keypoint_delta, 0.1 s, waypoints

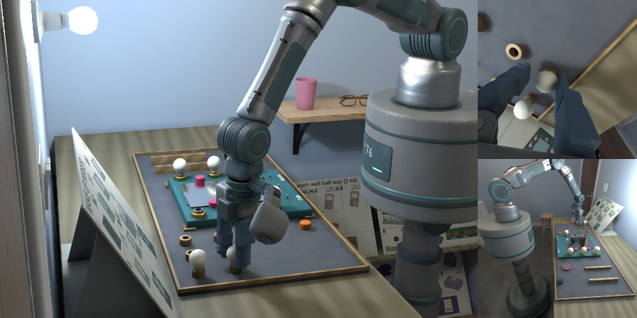R 12 621 1155, -1 100 0, 59 1 -81, 46. Base. Camera 663, 0 34 94, 100 -1 0

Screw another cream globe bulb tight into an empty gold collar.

R500502500510500486490500514 B500500500
